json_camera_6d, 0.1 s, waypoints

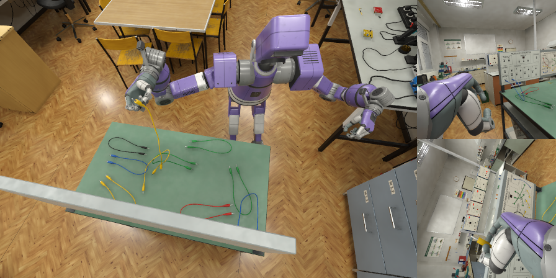R -200 -97 591, 43 69 -59, -80 59 11, 0, tips 19 36 106, 19 55 108, 6 45 63, -10 43 56. L 614 -20 886, -59 58 56, 20 -57 80, 10, tips 17 -29 106, 17 -65 108, 6 -44 74, -10 -40 66. Base. Camera 1018, -4 -49 -87
{"right": {"position": [-0.200, -0.097, 0.591], "rotation": [-0.428, -0.421, -0.799, -0.797, 0.593, 0.115], "gripper": 0.000, "thumb": [0.019, 0.036, 0.106], "index": [0.019, 0.055, 0.108], "middle": [0.006, 0.045, 0.063], "ring": [-0.010, 0.043, 0.056]}, "left": {"position": [0.614, -0.020, 0.886], "rotation": [-0.784, -0.583, -0.215, 0.204, -0.568, 0.797], "gripper": 0.010, "thumb": [0.017, -0.029, 0.106], "index": [0.017, -0.065, 0.108], "middle": [0.006, -0.044, 0.074], "ring": [-0.010, -0.040, 0.066]}, "base": [0.000, 0.000, 0.000]}

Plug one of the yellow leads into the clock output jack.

{"right": {"position": [-0.203, -0.140, 0.570], "rotation": [-0.429, -0.421, -0.800, -0.797, 0.594, 0.115], "gripper": 0.000, "thumb": [0.022, 0.058, 0.091], "index": [0.024, 0.034, 0.091], "middle": [0.006, 0.045, 0.063], "ring": [-0.010, 0.043, 0.056]}, "left": {"position": [0.614, -0.020, 0.885], "rotation": [-0.784, -0.583, -0.214, 0.204, -0.568, 0.797], "gripper": 0.011, "thumb": [0.017, -0.029, 0.106], "index": [0.017, -0.065, 0.108], "middle": [0.006, -0.043, 0.074], "ring": [-0.010, -0.040, 0.066]}, "base": [0.000, 0.000, 0.000]}
